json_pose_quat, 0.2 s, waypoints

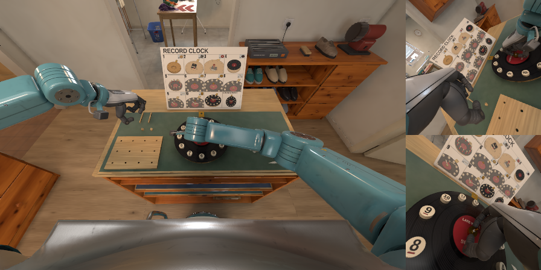R 471 4 36, 0 0 -100, 96 -29 0, 12, tips 17 28 107, 18 65 108, 7 45 62. L 466 246 176, 0 0 -100, -87 49 0, 15, tips 17 -26 106, 17 -68 108, 6 -44 74. Base. Head 0 55. Camera 121 0 551, 57 0 -82, 0 -100 0
{"right": {"position": [0.471, 0.004, 0.036], "rotation": [0.000, 0.803, 0.596, 0.001], "gripper": 0.012, "thumb": [0.017, 0.028, 0.107], "index": [0.018, 0.065, 0.108], "middle": [0.007, 0.045, 0.062]}, "left": {"position": [0.466, 0.246, 0.176], "rotation": [0.000, -0.507, 0.862, 0.000], "gripper": 0.015, "thumb": [0.017, -0.026, 0.106], "index": [0.017, -0.068, 0.108], "middle": [0.006, -0.044, 0.074]}, "base": [0.000, 0.000, 0.000], "head": [-0.001, 0.959]}

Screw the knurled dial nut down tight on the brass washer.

{"right": {"position": [0.473, 0.003, 0.035], "rotation": [0.000, 0.667, 0.745, 0.001], "gripper": 0.016, "thumb": [0.017, 0.025, 0.107], "index": [0.018, 0.068, 0.108]}, "head": [-0.004, 0.960]}
